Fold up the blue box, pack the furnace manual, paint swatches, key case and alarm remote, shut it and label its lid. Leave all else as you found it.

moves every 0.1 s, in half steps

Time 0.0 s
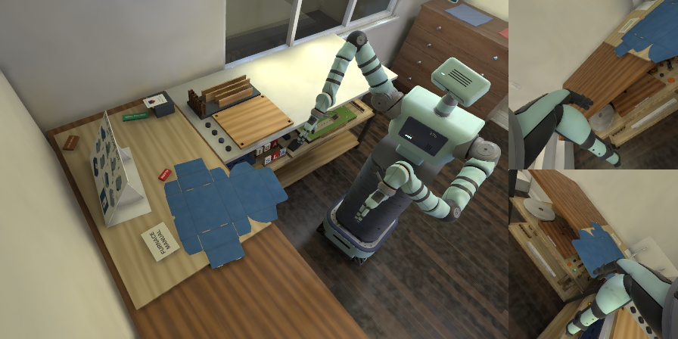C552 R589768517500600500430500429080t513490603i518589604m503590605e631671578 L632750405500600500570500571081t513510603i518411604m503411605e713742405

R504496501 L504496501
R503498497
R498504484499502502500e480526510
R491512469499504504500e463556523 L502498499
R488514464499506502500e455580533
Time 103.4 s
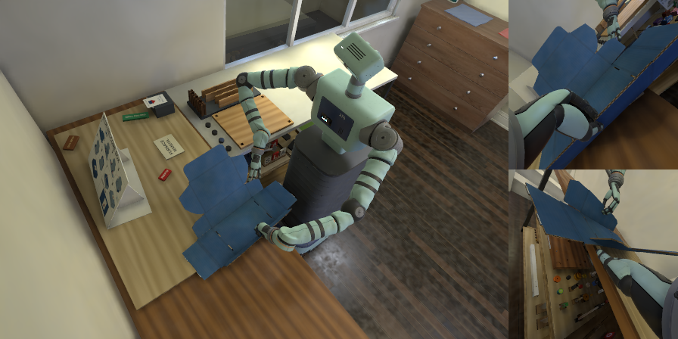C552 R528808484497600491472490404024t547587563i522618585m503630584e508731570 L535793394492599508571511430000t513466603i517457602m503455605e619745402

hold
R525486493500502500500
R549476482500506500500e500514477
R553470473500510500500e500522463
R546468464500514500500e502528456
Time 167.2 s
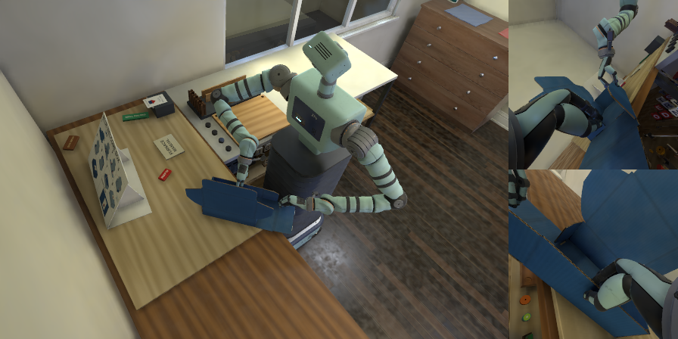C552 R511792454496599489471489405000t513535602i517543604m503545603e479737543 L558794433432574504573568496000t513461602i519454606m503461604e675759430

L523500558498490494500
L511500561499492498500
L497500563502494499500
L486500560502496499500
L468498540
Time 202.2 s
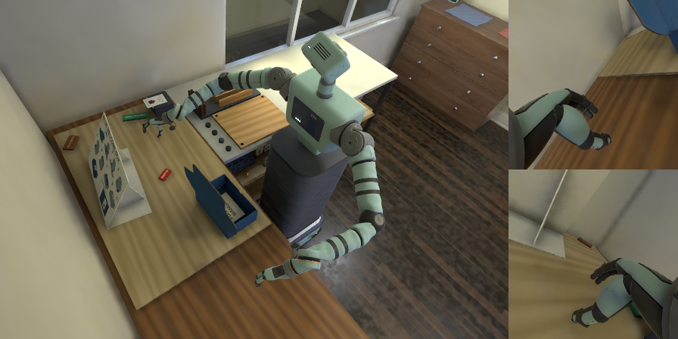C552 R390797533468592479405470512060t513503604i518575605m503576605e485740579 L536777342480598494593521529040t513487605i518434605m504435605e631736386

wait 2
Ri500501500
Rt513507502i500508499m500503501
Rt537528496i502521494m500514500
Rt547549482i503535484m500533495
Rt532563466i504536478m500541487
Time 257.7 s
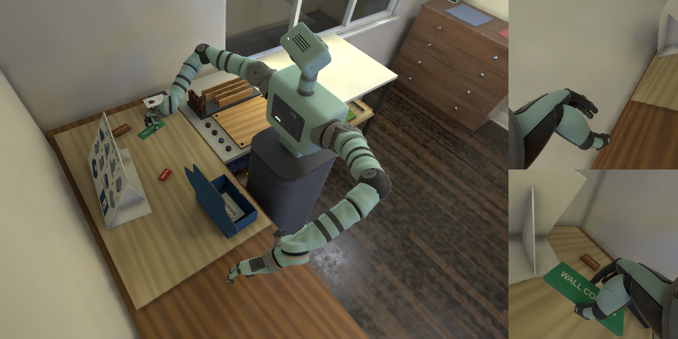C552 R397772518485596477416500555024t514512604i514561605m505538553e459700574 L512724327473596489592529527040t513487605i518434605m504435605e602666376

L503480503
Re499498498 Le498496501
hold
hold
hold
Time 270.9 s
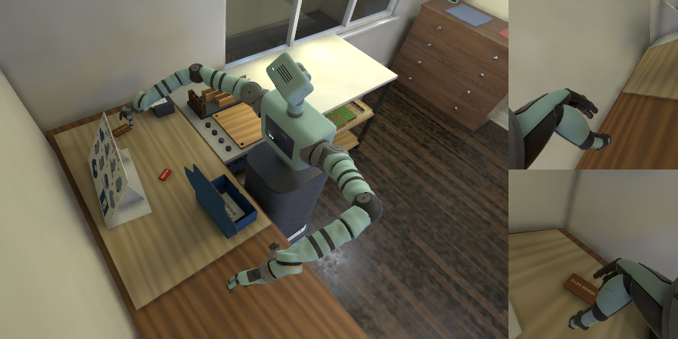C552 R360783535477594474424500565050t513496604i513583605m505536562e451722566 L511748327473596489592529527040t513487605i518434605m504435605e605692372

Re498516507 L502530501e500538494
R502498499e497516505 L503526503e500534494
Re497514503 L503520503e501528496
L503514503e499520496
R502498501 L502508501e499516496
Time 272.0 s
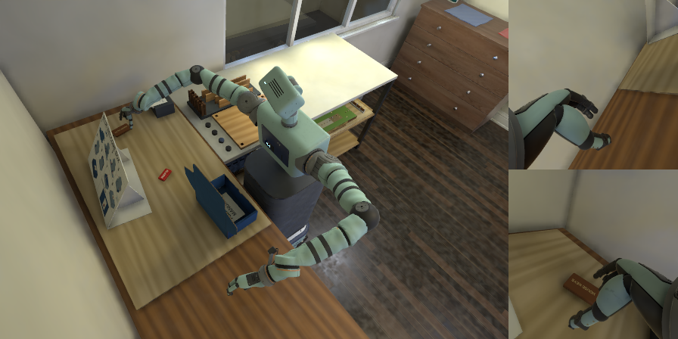C552 R360783535477594474424500565050t513496604i513583605m505536562e451725568 L512756327473596489592529527040t513487605i518434605m504435605e607702371

R483510515
R466520526
R461526530500502500500
R462530527502502499500
R468538519502502499500
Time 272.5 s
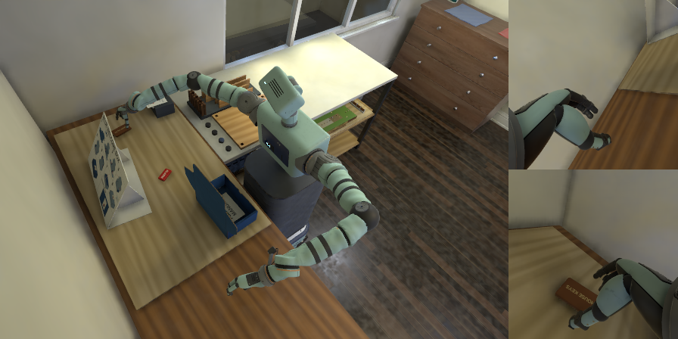C552 R351789541478594474425501566050t513496604i513583605m505536562e448732562 L512756327473596489592529527040t513487605i518434605m504435605e607702371

R477546513
R487552504
R495552497
R499538496
R502520499
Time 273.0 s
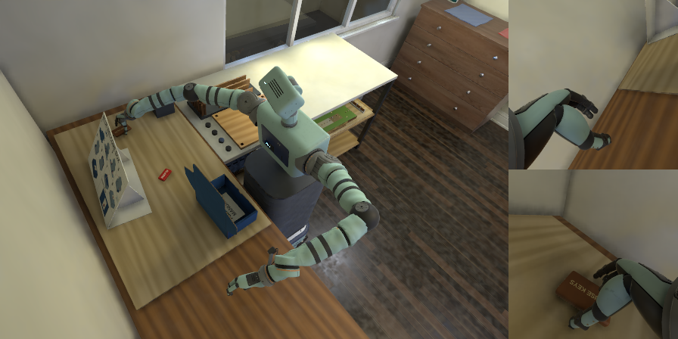C552 R347803542478594475425500566050t513496604i513583605m505536562e445742554 L512756327473596489592529527040t513487605i518434605m504435605e607702371

R504508501
hold
hold
R502498499t500503500i500497500
Rt500505500i500495500
Rt500506500i500495500
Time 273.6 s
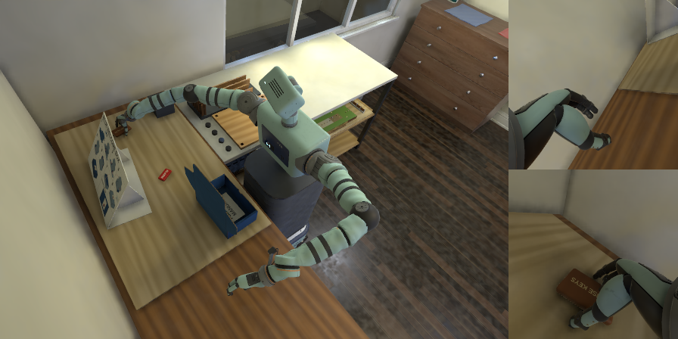C552 R347804542478594475425500566049t513497604i513581605m505536562e445742554 L512756327473596489592529527040t513487605i518434605m504435605e607702371

Rt500506500i500495500
Rt500506501i500495501
Rt500513501i500489501m500500498
Rt500519500i500482500m500500497
Rt500518499i501483499
Rt500514498i501487498m500500497
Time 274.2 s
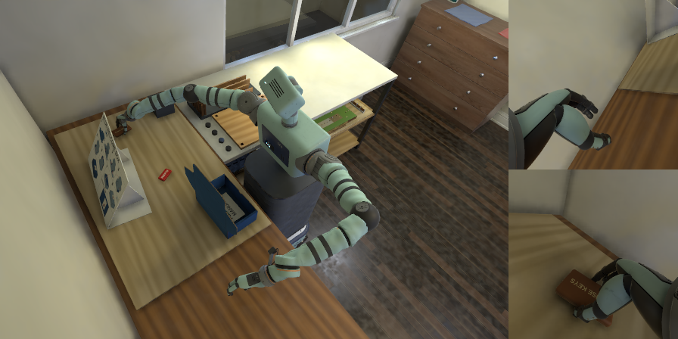C552 R347803542478594475425500566031t514509605i513569606m505536559e445742554 L512756327473596489592529527040t513487605i518434605m504435605e607702371

Rt500515498i501486498m500500497
Rt500517498i501485498
Rt500518497i501483497m500500497
hold
hold
Rm500500498
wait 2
R502490501m500501499
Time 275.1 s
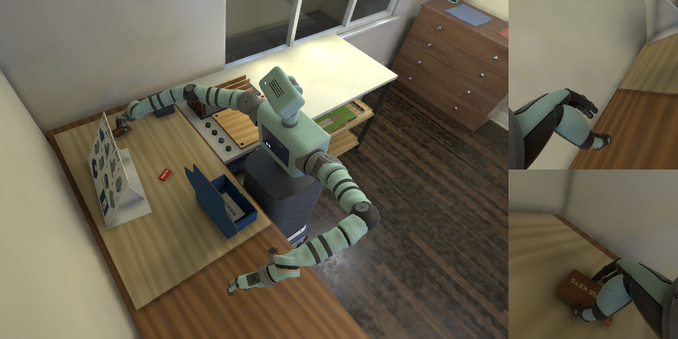C552 R347804542478594475425500566030t513509604i513568605m505537554e445742554 L512756327473596489592529527040t513487605i518434605m504435605e607702371

R505476503
R522444510
R542416517
R564412505
R581424485
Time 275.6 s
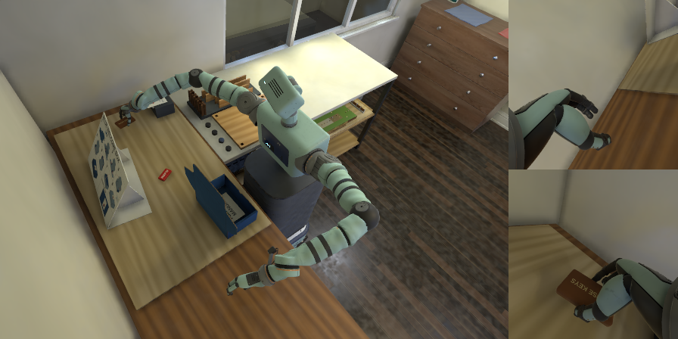C552 R357787543477594475425499566031t513510604i513568605m505537553e450729567 L512756327473596489592529527040t513487605i518434605m504435605e607702371

R587440471
R589450462499496498500
R588458452499492498500
R588466444499488496500
R586474438499484496500
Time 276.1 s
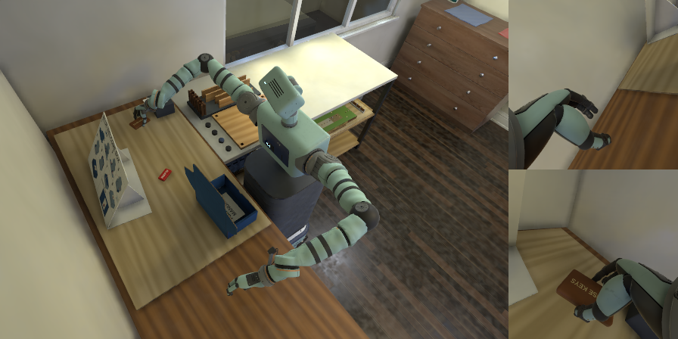C552 R381776531479594474421499561031t513510604i513568605m505537553e461715578 L512756327473596489592529527040t513487605i518434605m504435605e607702371

R583478435498482499500
R582480431498480499500
R577482434499480498500
R547488462499488498500
R518492489
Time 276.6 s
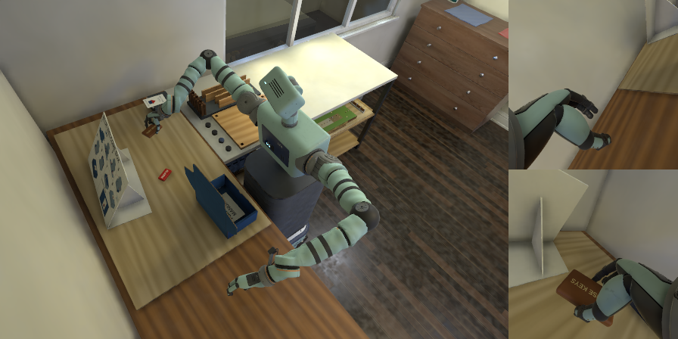C552 R399772517483594471413500550031t513510604i513568605m505537553e464711580 L512757327473596489592529527040t513487605i518434605m504435605e607702371

R504496499
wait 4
R502496501
hold
R502496501
hold
hold
L502494501
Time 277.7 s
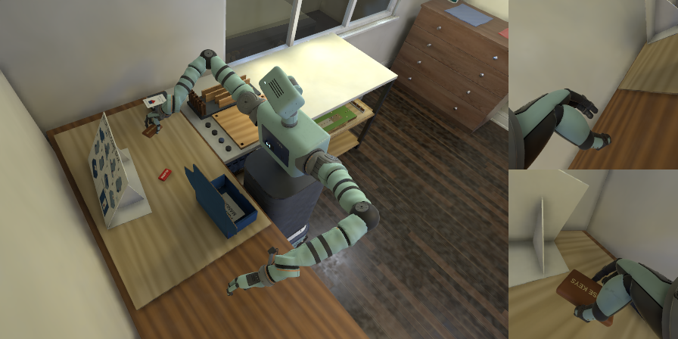C552 R399772517483594470413500550031t513510604i513568605m505537553e464711580 L512756327473596489592529527040t513487605i518434605m504435605e607702371

R502498501 L503490503
Re495496497 L503484503498500501500e497486503
R501498502t502518498e493492496 L503478503e495476504
Re491492496 L503472503e495472504
Re490492494 L505470503e495472504
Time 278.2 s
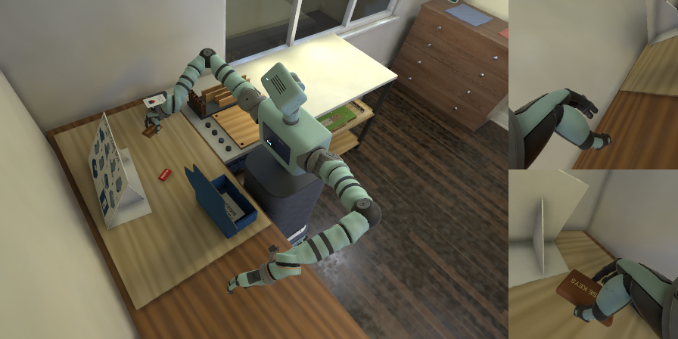C552 R398772517483594470413500550031t513510604i513568605m505537553e463709580 L512752327473596488592529527040t513487605i518434605m504435605e607697371

R502500501e490490494 L502466501e493468504
Re490490494 L502464501e493464504
Re492488494 L502460501e493460506
Re492488494 L502458501e493462506
Re494488493 L501458502e493464504
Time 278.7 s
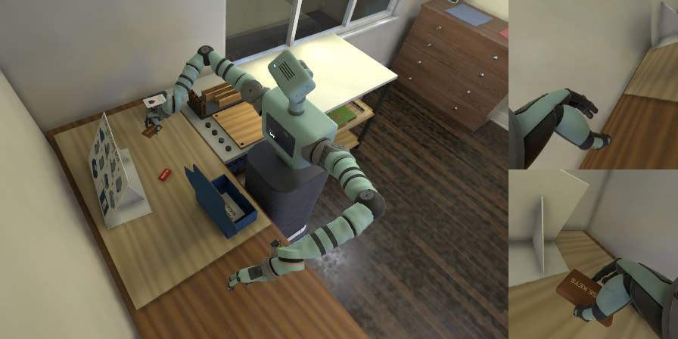C552 R399773517483594470413500550031t514510604i513568605m505537553e461705579 L512742327473596488592529527040t513487605i518434605m504435605e606687373

Re494486493 L502458501e493460504
Re493486491 L502458501e491456507
Re495486491 L501458502e490456507
Re496486493 L502460501e490456507
R502496501e498488492 L502464501e490456507
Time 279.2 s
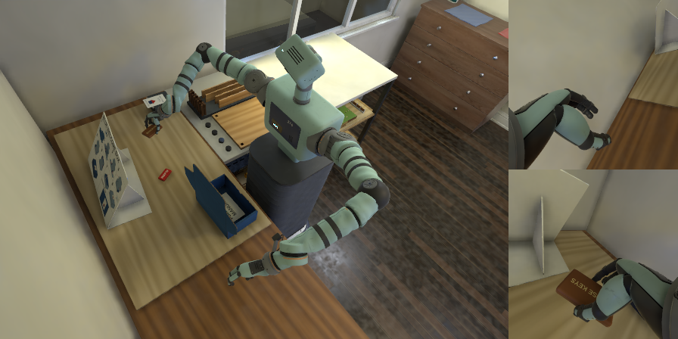C552 R399773517483594470413500550031t514510604i513568605m505537553e460700577 L512730327473596488592529527040t513487605i518434605m504435605e605675375

Re498488492 L502466499e489462505
R502496501e498490492 L502470501e489468505
Re498494494 L502476501e491474505
R502494501e499494496 L500480500e490480503
L500484500e492484502
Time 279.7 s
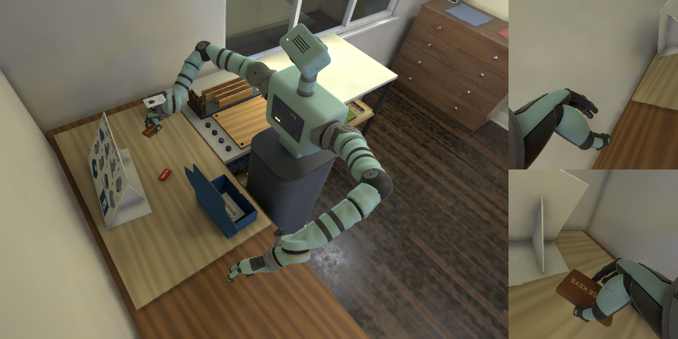C552 R399772517483594470413500550031t514510604i513568605m505537553e460698576 L512724327473596488592529527040t513487605i518434605m504435605e603666376

R502494501 L502490501e496492501
R502494501 Le496496501
L502496501
hold
L502496501
hold
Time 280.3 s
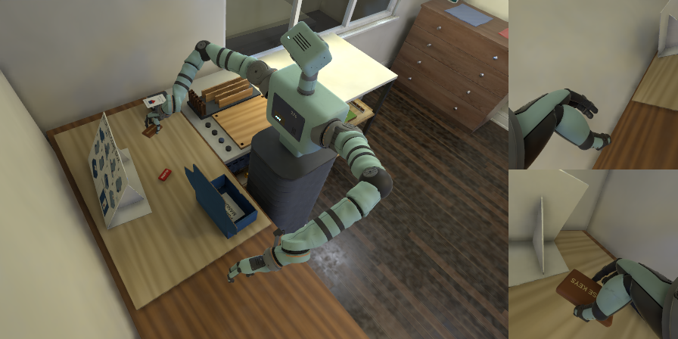C552 R399772517483594470413500550031t514510604i513568605m505537553e460697576 L512723327473596488592529527040t513487605i518434605m504435605e602665376

R514496490500496500500
R545498462500486500500
R571498442500478500500
R579498434500474500500
R578498432500474500500
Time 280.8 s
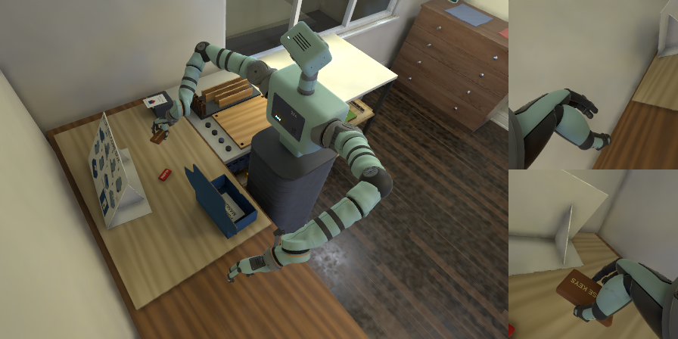C552 R412773506488594469407500536031t514510604i513568605m505537553e460699575 L512723327473596488592529527040t513487605i518434605m504435605e602665376

R578498432500474500500
R579498434500474500500
R577500434499474498500t500518498e487522468
R577500434498474499500e486522465
R579498434498474501500e487530462
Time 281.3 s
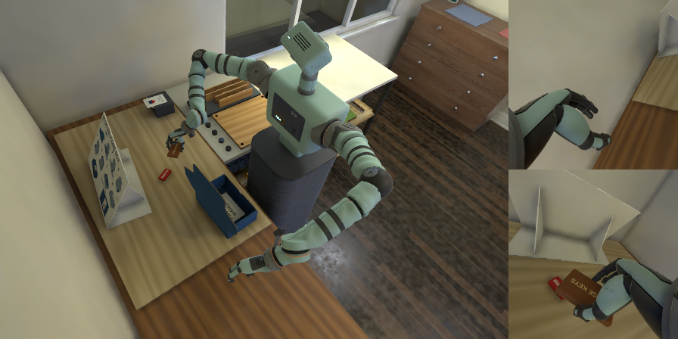C552 R434774487496594466401500512031t513510605i513568605m505537553e457705568 L512723327473596488592529527040t513487605i518434605m504435605e602665376

R579498434500474500500e487534456
R577498434500474500500e488534451
R577500434499474498500e489534447
R579500434499474498500e492536442
R579498434500476500500e493536438
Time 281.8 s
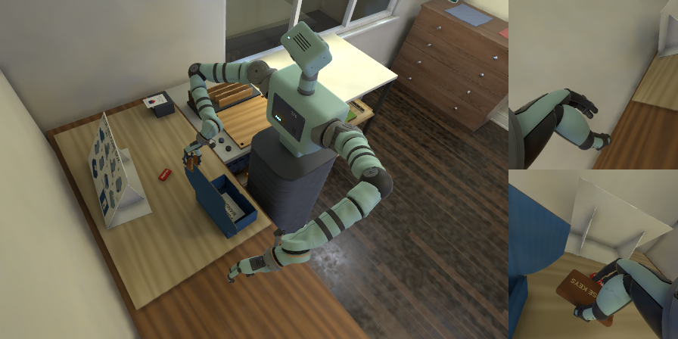C552 R455774468504594467401500488031t513510605i513568605m505537553e454715554 L512723327473596488592529527040t513487605i518434605m504435605e602665376

R577498434498476501500e496534435
R577500434498474499500e501532431
R577500434499474498500e504528426
R577500434500474500500e509528423
R579498434500474500500e512524424
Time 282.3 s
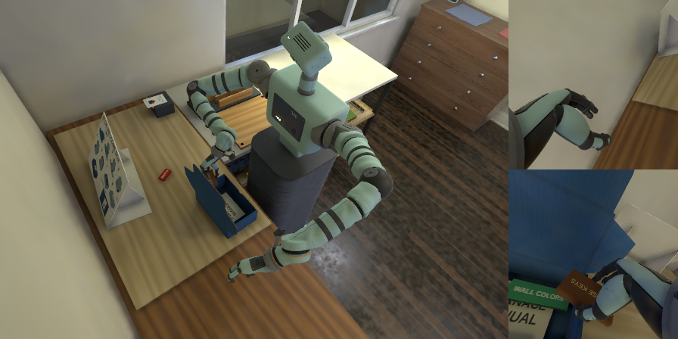C552 R477775449512594469407500464031t513509605i513568605m505537553e454724534 L512723327473596488592529527040t513487605i518434605m504435605e602665376

R578498436500474500500e515520423
R578498436498474499500e520516424
R577500434498474499500e524514424
R577502434500474500500e528510423
R571516442499478498500e531514433
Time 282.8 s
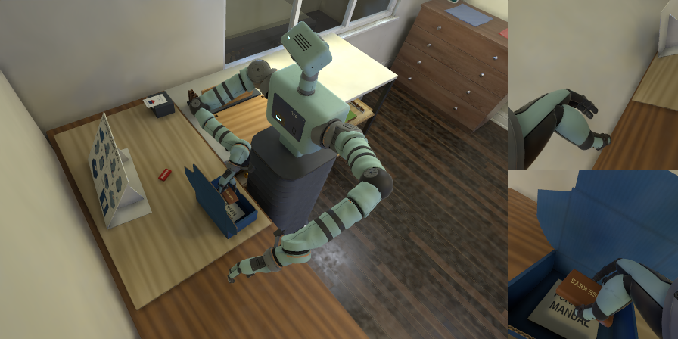C552 R497776432519594472417500444031t513509605i513568605m505537553e461729512 L512723327473596488592529527040t513487605i518434605m504435605e602665376

R551544459498484499500e532524458
R531572477498490499500e530534481
R512590492e528538496
R501584502498498501500
R497550505
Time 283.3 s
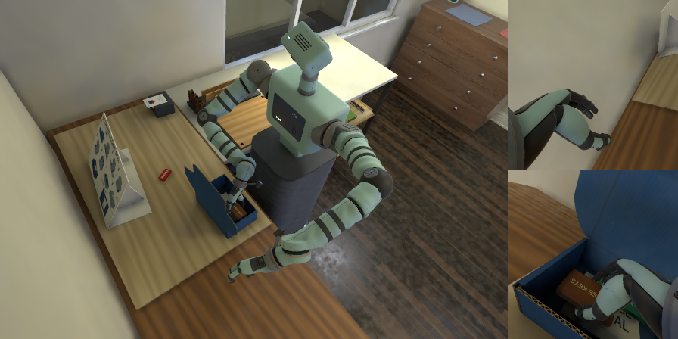C552 R507794423522594474424500435031t513509605i513568605m505537553e469737506 L512723327473596488592529527040t513487605i518434605m504435605e602665376

R498524507
R497514505
R499510504
R501504502
hold
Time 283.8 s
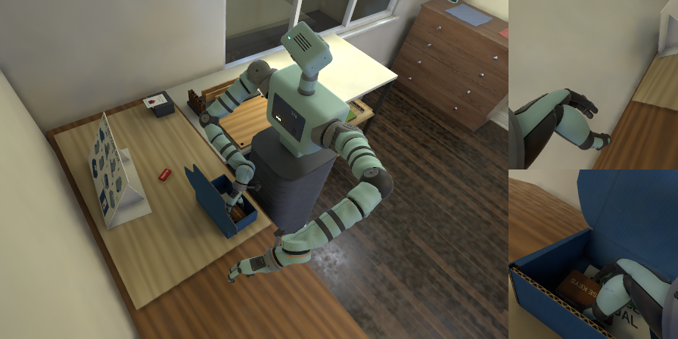C552 R507801423522594474424500435031t513509605i513568605m505537553e470740507 L512723327473596488592529527040t513487605i518434605m504435605e602665376

hold
Rt501511499i501490499
Rt500502500i500498500
Rt500499500i500501500
Rt500499500i500501500
Rt500498500i500502500
Rt500498500i500503500
Rt500495500i500506500m500499503
Rt500496500i500507500m500500505
Ri500506500m500500505
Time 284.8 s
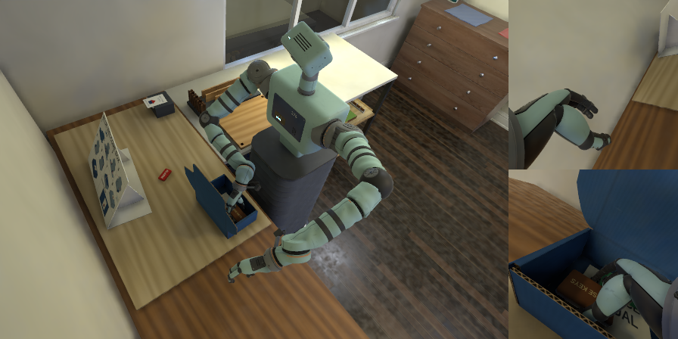C552 R507801423522594474424500435039t513504605i513575605m505537556e470740507 L512723327473596488592529527040t513487605i518434605m504435605e602665376

Rt500499500i500504500m500500505
R501486504m500500504
R501456504m500500503e486480496
R501428502i500498500m500500502e479468493
R501420502e479468493
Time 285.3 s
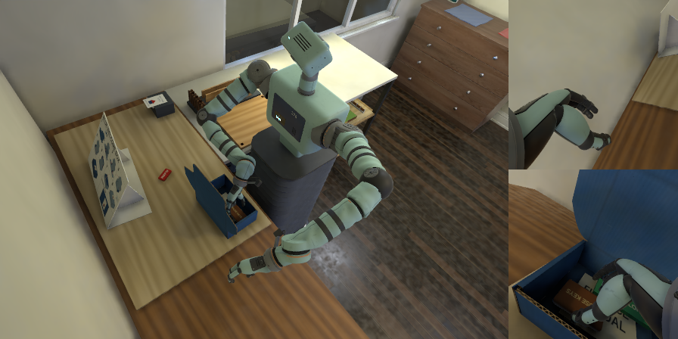C552 R507790424522594474424500435042t513502605i513577605m505537562e468736506 L512723327473596488592529527040t513487605i518434605m504435605e602665376

R501422502e481468493
R501422502i500499500e483466490
R501432502
R501464502
R501488502
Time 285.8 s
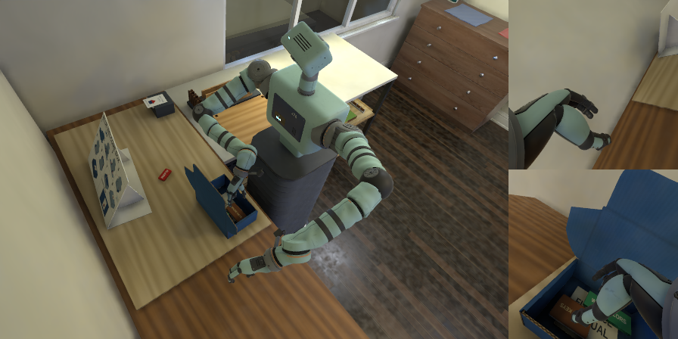C552 R507775424522594474424500435041t513502605i513576605m505537562e464729505 L512723327473596488592529527040t513487605i518434605m504435605e602665376

hold
hold
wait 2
R499500504
hold
R499498504
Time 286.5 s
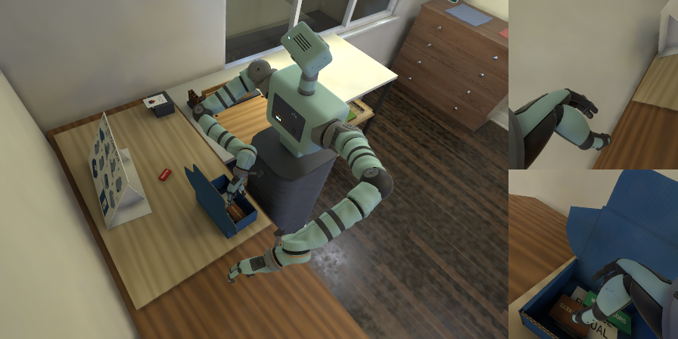C552 R507775424522594474424500435041t513502605i513576605m505537562e464729505 L512723327473596488592529527040t513487605i518434605m504435605e602665376

hold
hold
R465496545500508500500i500499500
R429494587500514500500t500501500i500497500e457486591
R417494603500516500500t500507500i500492500m500500499e456476608
R417494603500516500500t500499500i500499500m500500501e465472612
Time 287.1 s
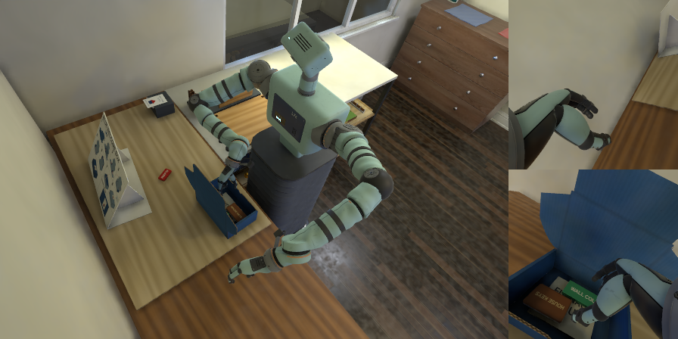C552 R494775438519594472419500442038t513504605i513573605m505537562e457726521 L512723327473596488592529527040t513487605i518434605m504435605e602665376

R419494602500518500500t500500499i500502500e475464615
R420496600502518499500t500498500m500500501e485458615
R420496600502516499500e494450618
R418496598500516500500e505444613
R412498594500520500500e514444600
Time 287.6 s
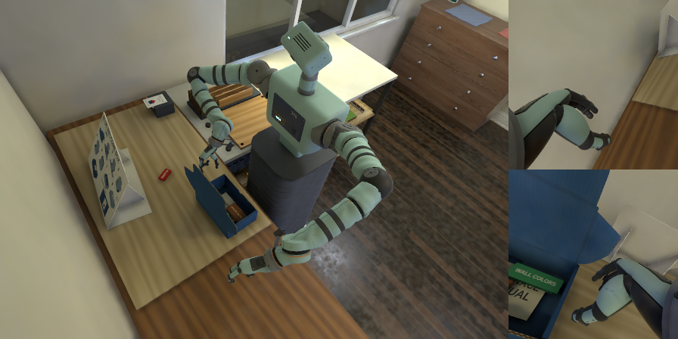C552 R473774463516594469411500454039t513504605i513574605m505537563e453714554 L512723327473596488592529527040t513487605i518434605m504435605e602665376

R408504584502528499500e517452581
R398516558502540501500e511480538
R389530527501554502500e499508498
R385538506500562500500
R384540494501564502500
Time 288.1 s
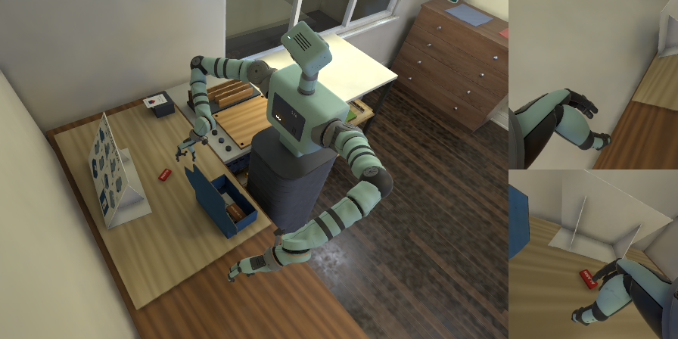C552 R441780478502594466400501496039t513504605i513574605m505537563e455711562 L512723327473596488592529527040t513487605i518434605m504435605e602665376

R385542491501566502500
R394538493501562502500
R439522497501538502500
R483504499501514502500
hold
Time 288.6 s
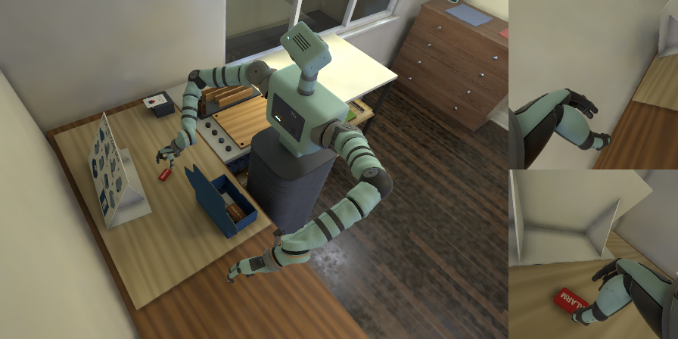C552 R419789477488594468407501537039t513504605i513575605m505537563e454719551 L512723327473596488592529527040t513487605i518434605m504435605e602665376

hold
hold
hold
R502500499
R501498498e498496492
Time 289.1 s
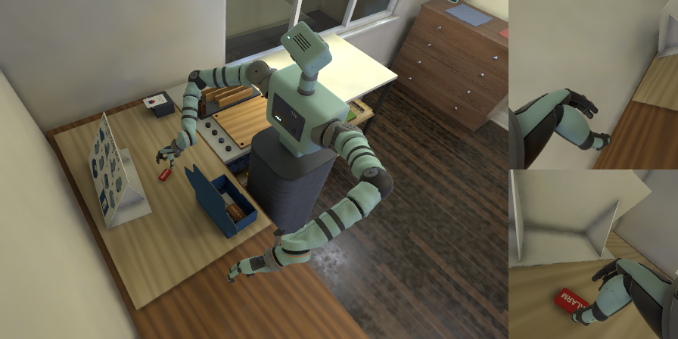C552 R419789476487594468407500538039t513504605i513575605m505537563e454720550 L512723327473596488592529527040t513487605i518434605m504435605e602665376

hold
hold
hold
R499524496500502500500
R495550491500504500500
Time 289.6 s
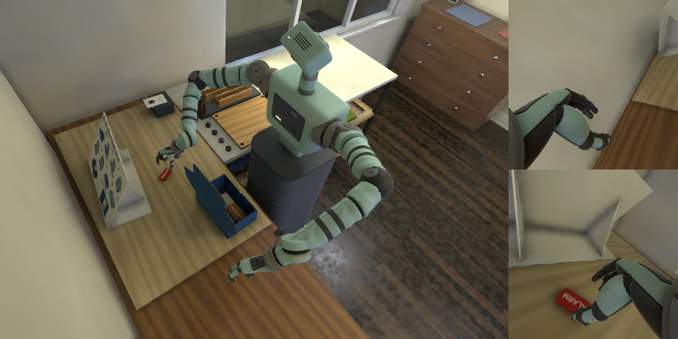C552 R419791475487594469408500538039t513504605i513575605m505537563e454721548 L512723327473596488592529527040t513487605i518434605m504435605e602665376

R495556491501504502500e516550475
R498552492e519550480
R499538496498502501500
R500520500
R502508501
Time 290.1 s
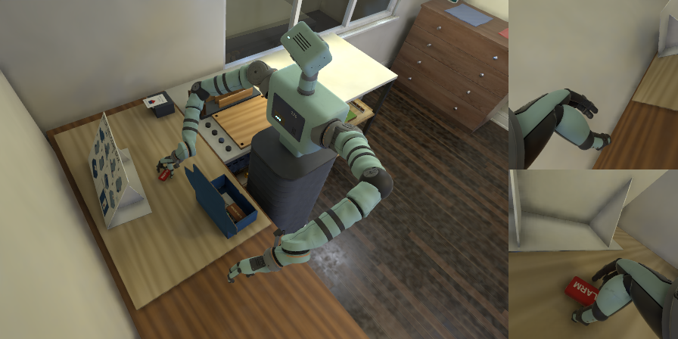C552 R418803473486594469409500540039t513504605i513575605m505537563e458730544 L512723327473596488592529527040t513487605i518434605m504435605e602665376

R502500501
hold
Rt499501500i500497500
R501500502t499503500i500495500
hold
Ri500495500
Rt500504500i500495500
hold
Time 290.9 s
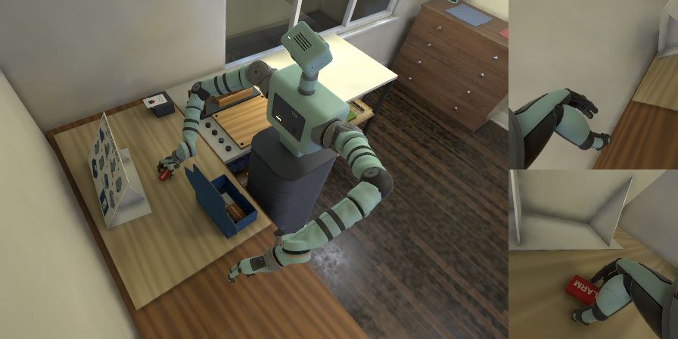C552 R418803473486594469409500540036t513505605i513570605m505537563e458730544 L512723327473596488592529527040t513487605i518434605m504435605e602665376

hold
Rt499504500
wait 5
Ri500497500m500500499
Rt500509499i501490499m500500498
Rt500516499i501484498m500500497
Rt500518498i501483497
Rt500518497i501486497m500500497
Rt500517497i501488497
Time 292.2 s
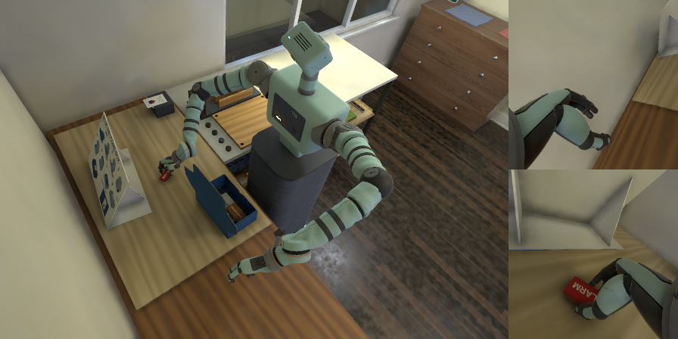C552 R418804473486594468409500540021t514513604i514557604m505537559e458730544 L512723327473596488592529527040t513487605i518434605m504435605e602665376

Rt500517497m500500497
Ri502487497
Rt500517497m500500497
hold
hold
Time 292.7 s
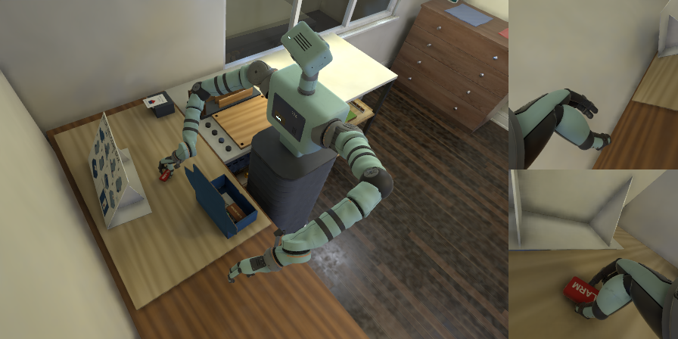C552 R418804473486594468409500540021t514513604i514557605m505537555e458730544 L512723327473596488592529527040t513487605i518434605m504435605e602665376

R499490502t500518497m500500498
R499474504
R502440508t500514498i500488497m500501498
R510412512t501508499i500493498e483456528
R523408508500496500500t501510499i500491498e485452527
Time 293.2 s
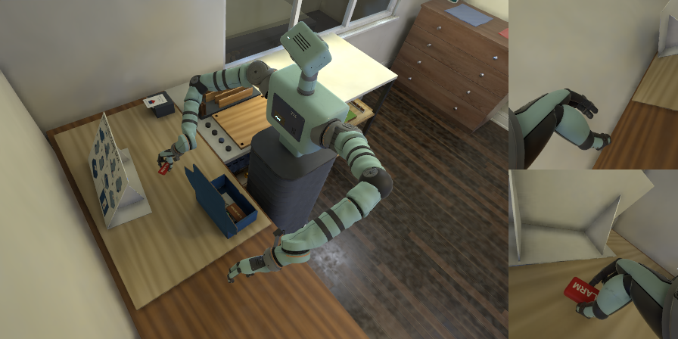C552 R419790475486594468408500540021t513514604i513558605m505538553e456724548 L512723327473596488592529527040t513487605i518434605m504435605e602665376

R542420501500490500500t501512498i501489497e490462524
R567448495502484499500t501514498i501487497e497480518
R591478493502478499500t501515497i501485496e507510517
R601490490500474500500t501516497i502485496e520542519
R602494486499472498500e532562518
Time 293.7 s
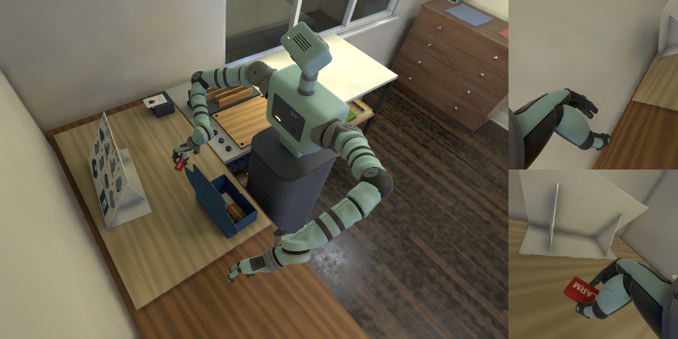C552 R438780473491594467403499525020t513515605i512558605m505538553e456724554 L512723327473596488592529527040t513487605i518434605m504435605e602665376

R601494482499470498500e531558508
R597492477500468500500
R592492472500466500500
R584492468500464500500
R581494464499464498500
